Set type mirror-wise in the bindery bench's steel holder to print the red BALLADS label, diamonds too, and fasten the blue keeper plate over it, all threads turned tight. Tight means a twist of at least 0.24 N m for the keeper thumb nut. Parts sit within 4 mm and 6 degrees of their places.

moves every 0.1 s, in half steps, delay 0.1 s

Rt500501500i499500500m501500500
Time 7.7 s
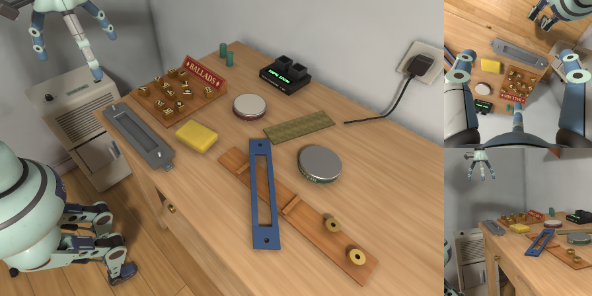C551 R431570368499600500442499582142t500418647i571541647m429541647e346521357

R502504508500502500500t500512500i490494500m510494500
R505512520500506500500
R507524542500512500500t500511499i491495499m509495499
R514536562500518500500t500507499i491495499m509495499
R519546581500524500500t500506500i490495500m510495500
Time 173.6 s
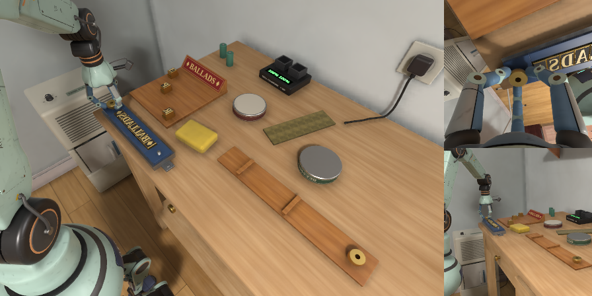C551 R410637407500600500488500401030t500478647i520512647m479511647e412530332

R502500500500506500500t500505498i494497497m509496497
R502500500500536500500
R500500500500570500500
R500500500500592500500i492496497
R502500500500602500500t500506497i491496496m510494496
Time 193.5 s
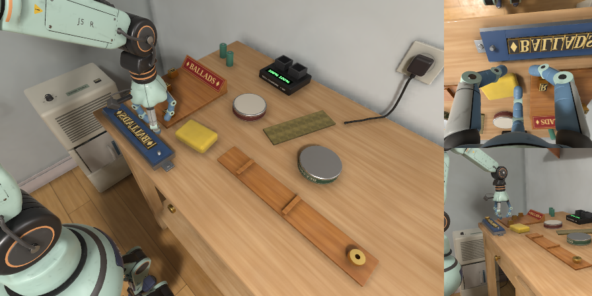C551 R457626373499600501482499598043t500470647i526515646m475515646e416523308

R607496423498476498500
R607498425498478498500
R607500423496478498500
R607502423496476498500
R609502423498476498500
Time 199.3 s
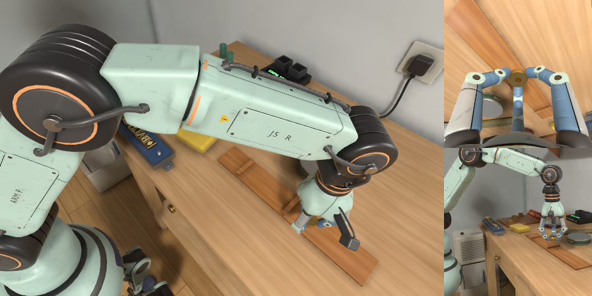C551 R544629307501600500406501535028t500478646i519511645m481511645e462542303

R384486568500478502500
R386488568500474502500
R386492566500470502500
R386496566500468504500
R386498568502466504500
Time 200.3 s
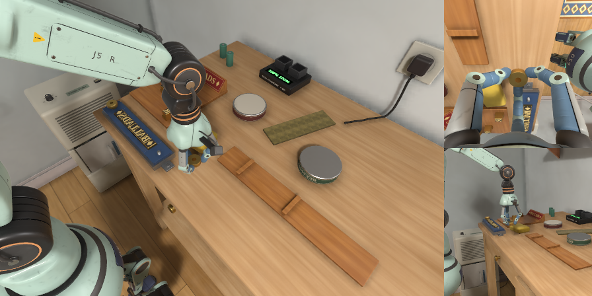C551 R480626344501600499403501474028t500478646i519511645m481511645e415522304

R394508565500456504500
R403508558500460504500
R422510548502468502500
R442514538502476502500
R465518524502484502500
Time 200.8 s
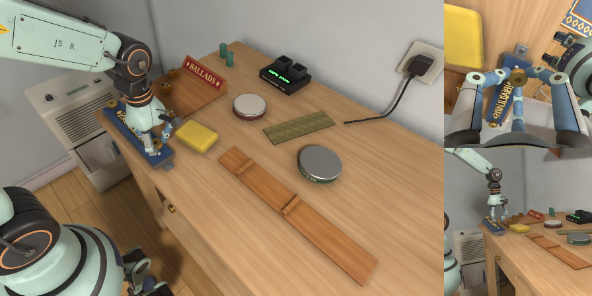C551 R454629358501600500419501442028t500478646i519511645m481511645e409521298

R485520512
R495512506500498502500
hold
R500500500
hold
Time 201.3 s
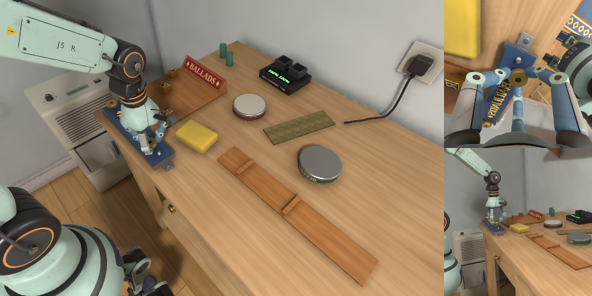C551 R451632361500600500422500438028t500478646i519511645m481511645e411521300

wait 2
R510502497
R519506492502500500500
R521508490
R521508490
R515508494
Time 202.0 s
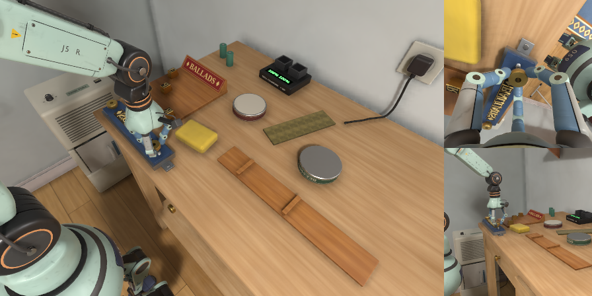C551 R454634359500600500422500438028t500478646i519511645m481511645e411522301

R506508497
R500508498
R500506500t500511495m513494494
hold
hold
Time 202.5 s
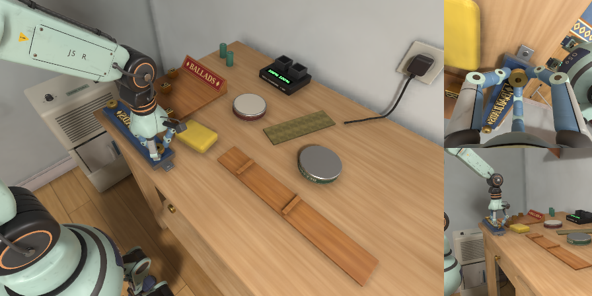C551 R456636359500600501422500438028t500478646i519511645m481511645e412522302

R500502500500536498500
R500502500500574498500
R500502500500596500500
R500500498500604502500
R500500498500606500500
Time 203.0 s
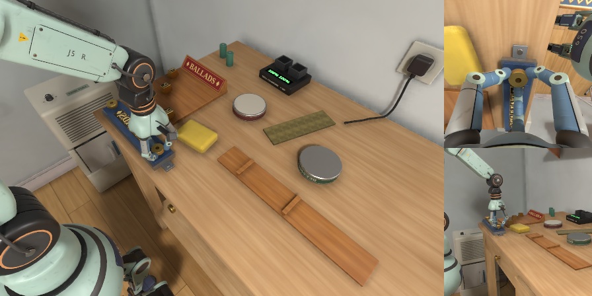C551 R456636359501600500402501479028t500479645i519512645m481512646e412522302

R500498498500608500500
R500498498502608500500
R500498500502608500500
R500498500500610500500
R500498500500610500500
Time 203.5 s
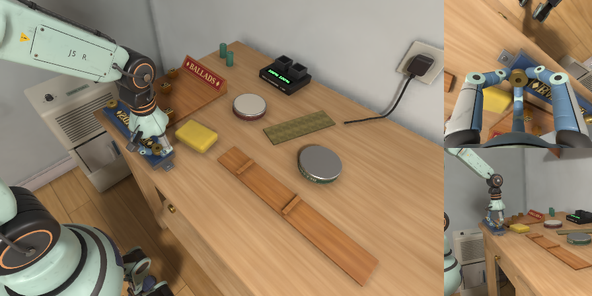C551 R456636359500600500431500572028t500479645i519512645m481512646e412522302

R500498500502608500500
R500498500502608500500
R500498500500608500500
R502498500500608500500i486493494m513492494
R502498500502606500500
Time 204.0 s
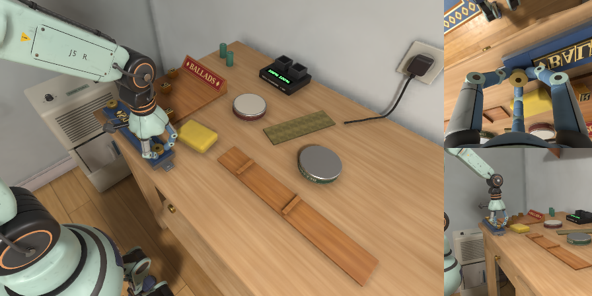C551 R455636359500600499527501596028t500479645i520511645m481512646e412522303

R500498500502608500500
R500498500500608500500
R502498500500608500500i485494493
R502498500502610500500
R502498500502608500500
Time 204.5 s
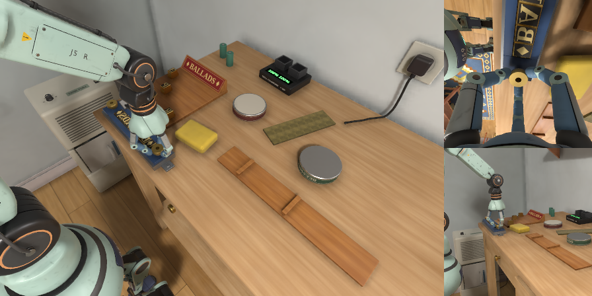C551 R455636359500600499596500527028t500478645i520511646m482512646e413522303

R502498500500608500500
R502498500500608500500
R502498500500608500500
R502498500502608500500
R502498500502608500500
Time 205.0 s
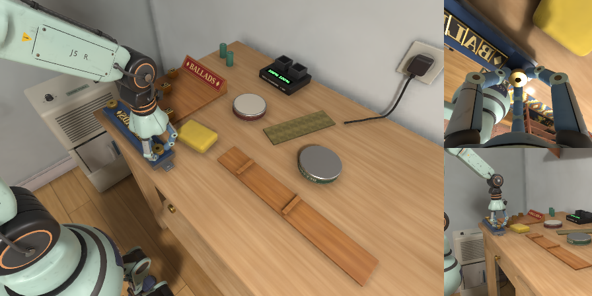C551 R455636359499600500573500432028t500478645i519512645m481511646e413522303

R502498498500608500500
R502500498500610500500
R502498498500606500500
R502498498500586500500
R502498498500560500500
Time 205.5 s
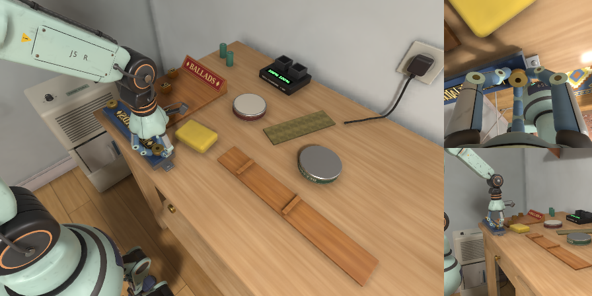C551 R455636359499600500479500402028t500478645i519512645m481511646e412522303

R502498498500532498500
R502498498500510498500
Ri488493494m515493493
hold
hold
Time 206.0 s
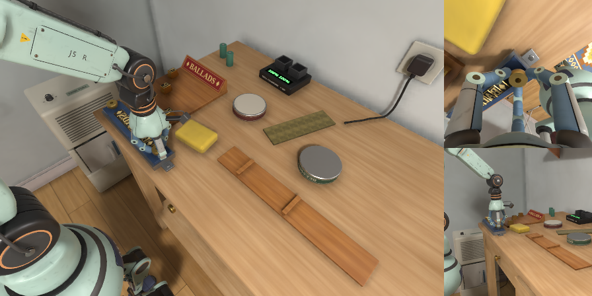C551 R456636359500600501452501412028t500478645i518512645m480511646e412522303

hold
R502494498
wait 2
R502498498t500508497i491494496m512495495
R502500498500492500500t500503499i497498499m504498499
R502498498500460500500t500499500i501501500m499501500
R502498500500426500500t500497500i503502500m497502500
R500500500498404500500t500497500
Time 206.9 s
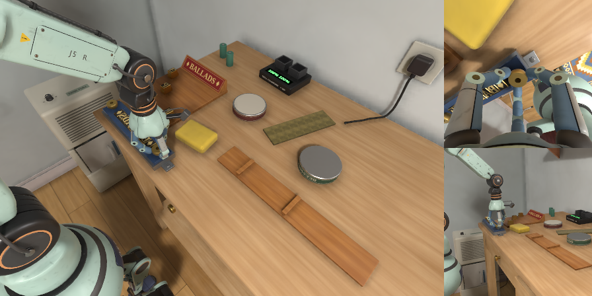C551 R456636359500600501471501404032t500477646i519513646m478512647e412522303

R500500498498394500500
R500500500500390500500
R500500500500392500500t500499500i501500500m499501500
R500500500500392500500t500498500i502500500
R498500500500390500500i502500501
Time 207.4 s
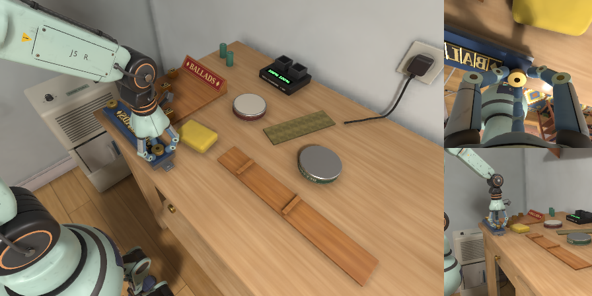C551 R456636359500600500565500424037t500474646i522514645m476513646e413522303

R498500500498390500500t500498501i502500501m499501500
R500500500498390500500i502500501
R500500500500390500500
R500500500500390500500
R500500500500392500500
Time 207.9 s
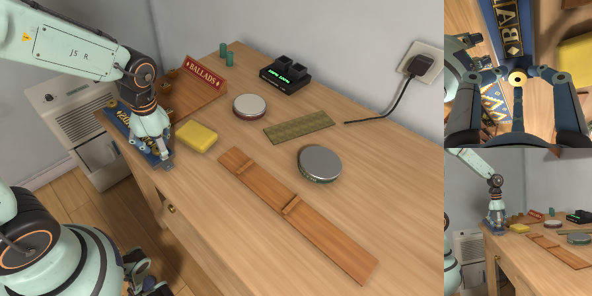C551 R456636359500600500598500518041t500472647i524514646m475514646e413522303

R500500500500392500500
R500500500500390500500
R500500500498390500500
R500500500498390500500
R500500500500390500500
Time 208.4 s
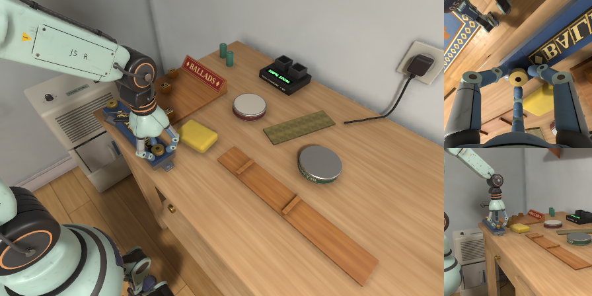C551 R456636359500600499535501594041t500472647i524514647m475514646e413522303

R500500500500390500500
R500500500500390498500
R500500500500390498500
R500500500498392500500
R500500500498392500500
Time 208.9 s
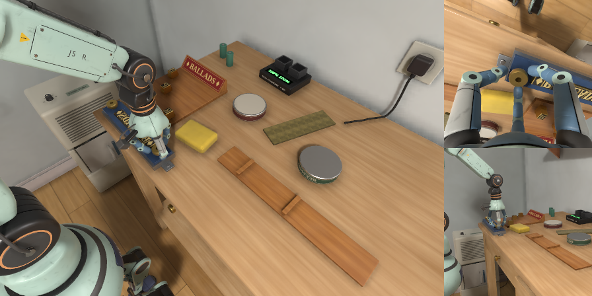C551 R456636359501600500437500578041t500472647i524514647m475514646e412522302

R500500500500390500500
R500500500500392500500
R500500500498392500500
R500500500498390500500
R500500500500392500500t500505500i496498500m505497500
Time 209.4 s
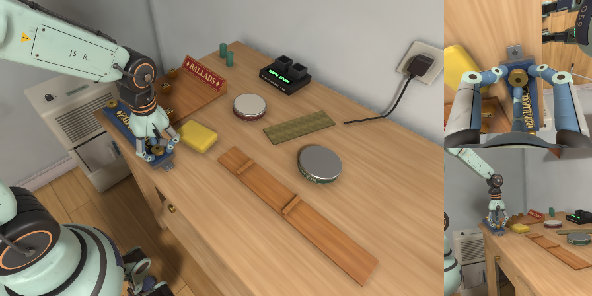C551 R456636359500600500401500485041t500472647i524514647m475514646e412522303

R500500500500414500500m509495500
R500500500500438498500t500505500i496498500m506497500
R500500500500466500500t500505500i496497500m500499500
Rt500505500i496497500m499501499
Rt500502499i498499499m505498498
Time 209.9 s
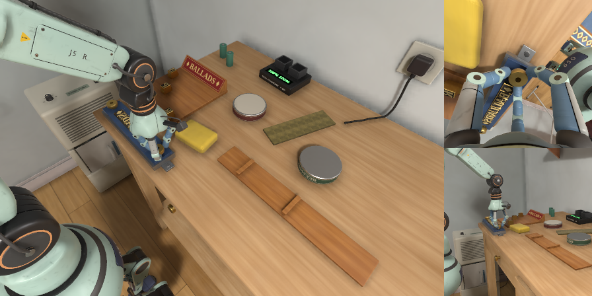C551 R455636359500600500427500432031t500477647i520512647m479511647e412522303

Rt500504498i496497498m509496497
R500500498500506500500
R500500498500536500500
R500500498502572500500t500504498i495498498
R502500500502594500500t500505498i494498498
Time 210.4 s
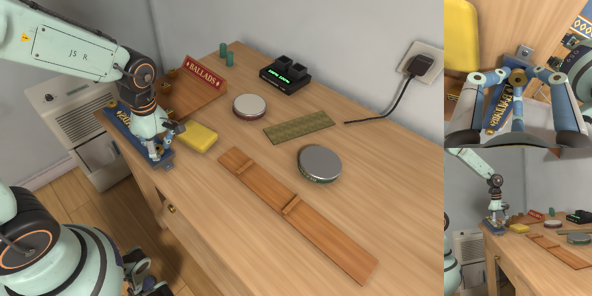C551 R455636359500600500415500447030t500477647i520511647m480511647e412522303

R502500500500606500500i493498497m508496497
R500500500500608500500t500505498i493497497
R500500500500610500500m508495497
R500500500500608500500
R500500500500608500500
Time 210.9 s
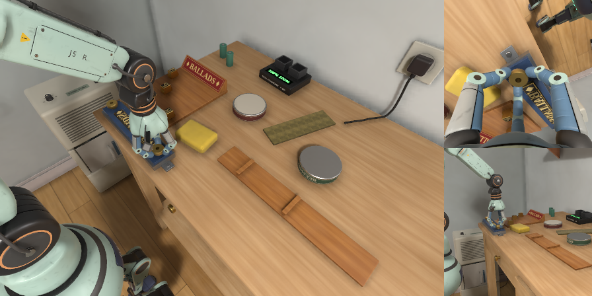C551 R456636359500600500410500543029t500478646i520512646m480511647e412522303

R500500500500608500500
R500500500502610500500
R502500500502610500500
R502500500500610500500
R502500500500608502500
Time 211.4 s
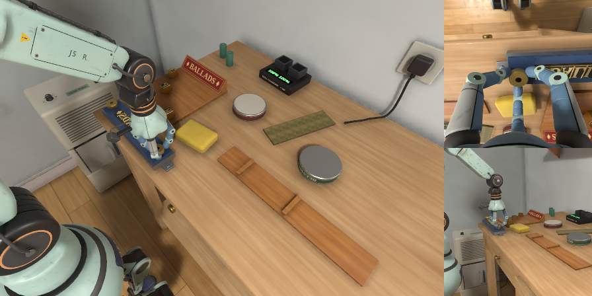C551 R456636359501600500492500600029t500478646i520512647m481511647e412522303

R500500500502608500500
R500500500502610500500
R502500500500610500500
R502500500500610500500
R502500500502610500500t500506498i491498497m506495498
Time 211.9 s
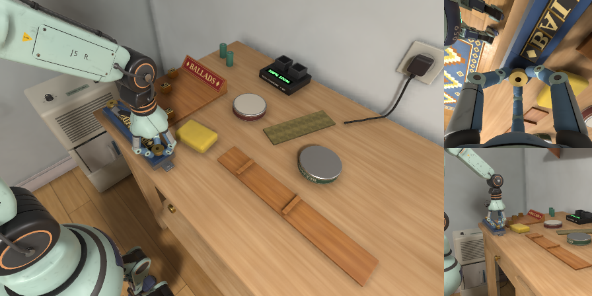C551 R456637359500600499581501558029t500477647i521511646m481511647e413522303

R502500500502610500500
R500500500500608500500
R500500500500610500500
R502500500502608500500
R502500498502610500500
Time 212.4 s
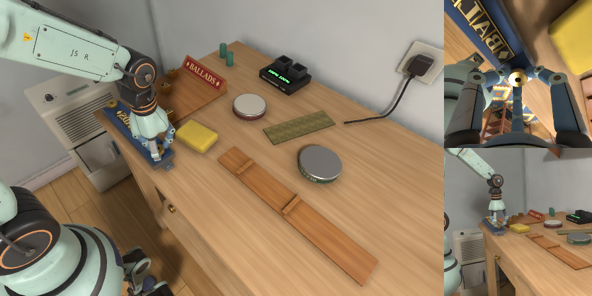C551 R455637359500600500591500459029t500477647i519511646m480510647e413522303

R500500498500608500500i493498498m508497497
R500500500500608500500
R502500500500610500500
R502500498502610500500
R500500498502604500500
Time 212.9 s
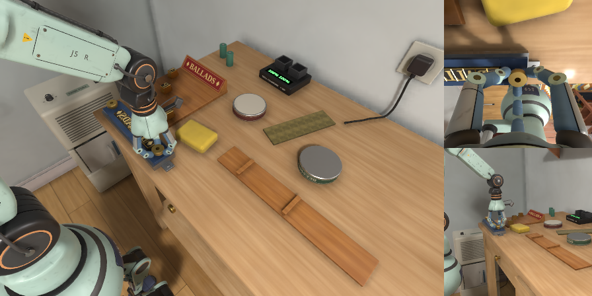C551 R455637359499600500511500401029t500477647i519512647m480510647e413522303

R500500498500586500500
R502500500500562500500
R502500500500534500500
hold
Rt500505498i495497497m508497497
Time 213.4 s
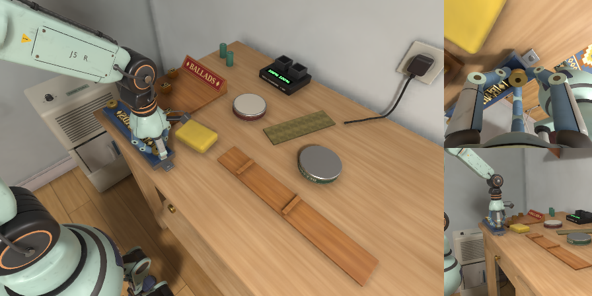C551 R456637359500600501454500411029t500478647i519512647m479511647e413522303

Ri494496497m509496497
Rt500504499i496497498m507497498
Rt500501499i498499499m502499499
R500500498500492500500t500499500i501501500m499501500
R500500498500462498500t500497500i503502500m497502500
R500500500498430498500t500495500i504503500m496503500
R500500500498406500500t500494499i505502500m496504499
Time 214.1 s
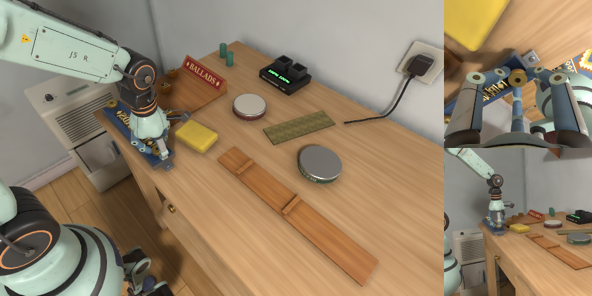C551 R456637359500600501465501406033t500476647i520513646m477511647e412522303

R500500500500396500500t500497500m498502499
R500500500500394500500
R500500500500392500500
R500500500500390500500m501500500
R500500500498390500500
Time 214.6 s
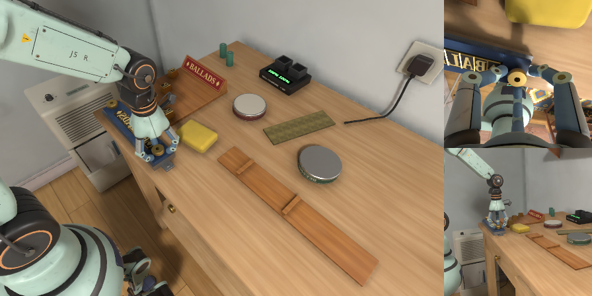C551 R456637359500600500557500418042t500471647i525515646m474514646e413522303

R500500500498390500500
R500500500500390500500
R500500500500392500500
R500500500500392500500
R500500502500392500500
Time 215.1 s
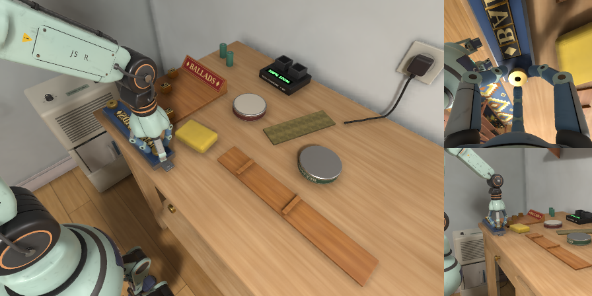C551 R456637358500600500600500507041t500471647i525515646m475514646e413522303

R500500500500392500500
R500500500498392500500
R500500500498390500500
R500500500500392500500
R500500500500390500500
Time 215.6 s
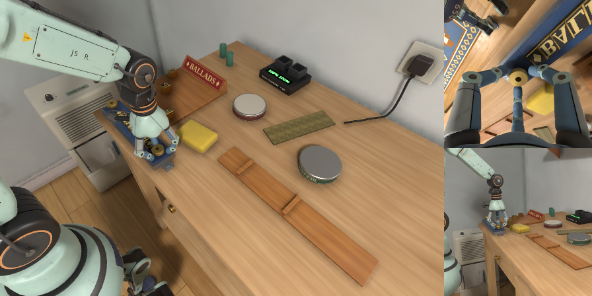C551 R456637359500600499545501589041t500471647i525515646m475514646e413522303

R500500500500392500500
R500500500500392500500
R500500500500392498500
R500500500498392498500
R500500500498392500500
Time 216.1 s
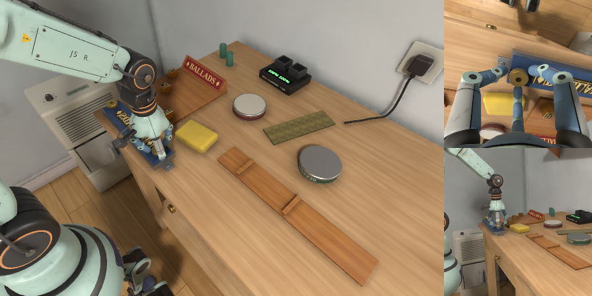C551 R456637359500600500446500584041t500471647i525515646m475514646e412522303

R500500500500390500500
R500500500500392500500
R500500500498392500500
R500500500500392500500
R500500500500396500500t500506500i495497500m505497500
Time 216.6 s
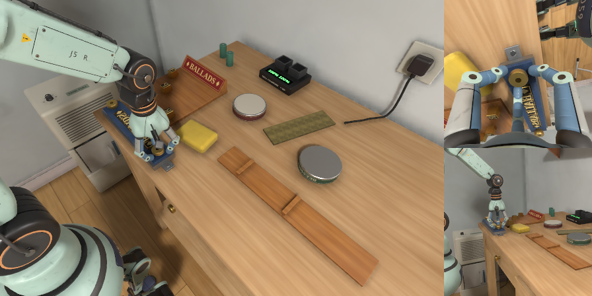C551 R456637359500600500400500496041t500471647i525515646m475514646e413522303

R500500500500414498500i491494500m509495500
R500500500500440498500t500506500m504498500
R500500500500468500500t500506500i496497500m500501500
Rt500503499i497498498m504499498
R500500500500498500500t500505497i494496496m509496496
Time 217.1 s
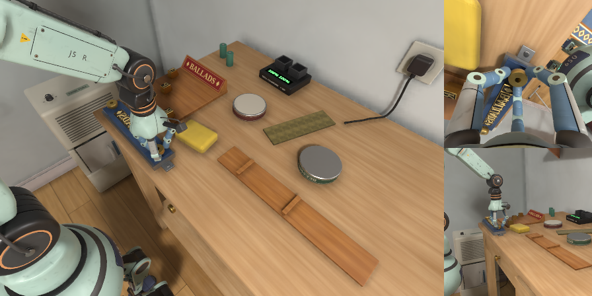C551 R456637359500600501425501434031t500477647i520511648m478511647e412522303

Rt500503498i495497497m508496497
R500500500500506500500m507497498
R500500500500538500500
R500500500500572500500
R500500500500592500500
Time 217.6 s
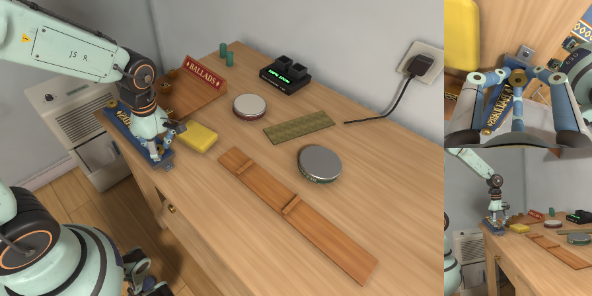C551 R456637359500600500418500443030t500478647i520511646m479511647e412522303

R500500500500602500500t500504498i493497497
R500500500502608500500t500505498m507496497
R500500500502610500500i492497497
R500500500500608500500
R502500500500608502500
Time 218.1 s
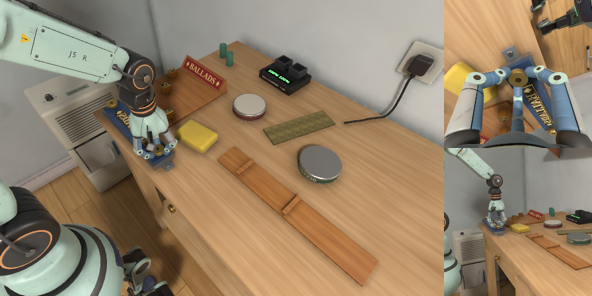C551 R455637359501600500406500535029t500478646i520511646m480511647e412522303

R502500500502610500500
R500500500500608500500
R500500500500608500500
R502500500500608500500
R502500500502608500500
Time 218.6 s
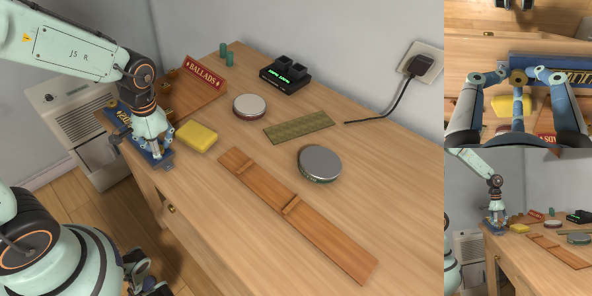C551 R455637359500600499482501598029t500478646i520511647m480512646e413522303

R502500500502610500500
R502500500502610500500
R502500500500610500500
R502500500500610500500
R502500500502610500500i491498497m506495498
